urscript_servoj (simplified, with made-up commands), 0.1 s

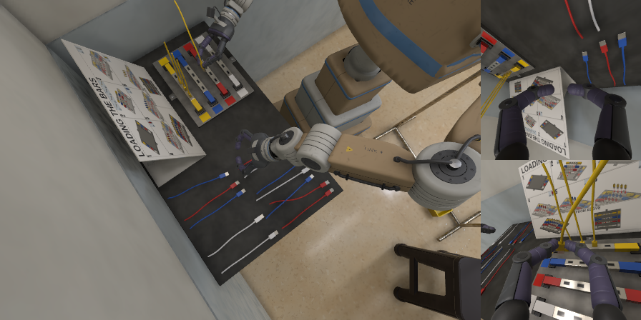R joints 7 26 -14 99 -25 -15 141, 522 -190 134, 81 50 -29, 39 -84 -36, 7, tips 0 -11 146, 0 12 146. L joints 90 27 -112 84 -33 -8 36, 550 128 126, 44 -39 -81, 37 90 -23, 19, tips 0 18 130, 0 -17 131. Torso joints 533. Base. Camera 629 321 860, -11 -22 -97, -91 42 0
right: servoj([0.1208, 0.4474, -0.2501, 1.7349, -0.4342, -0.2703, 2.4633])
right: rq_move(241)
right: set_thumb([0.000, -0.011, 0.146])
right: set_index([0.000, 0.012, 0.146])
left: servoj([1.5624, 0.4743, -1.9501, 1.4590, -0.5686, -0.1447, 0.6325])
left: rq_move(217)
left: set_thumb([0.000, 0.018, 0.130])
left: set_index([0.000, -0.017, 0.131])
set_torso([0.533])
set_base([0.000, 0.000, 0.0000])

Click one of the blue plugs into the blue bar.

right: servoj([0.1572, 0.4297, -0.2823, 1.7200, -0.2910, -0.4659, 2.2820])
right: rq_move(255)
right: set_thumb([0.000, 0.015, 0.132])
right: set_index([0.000, -0.024, 0.123])
left: servoj([1.5078, 0.3562, -1.9746, 1.3529, -0.5968, -0.3609, 0.7082])
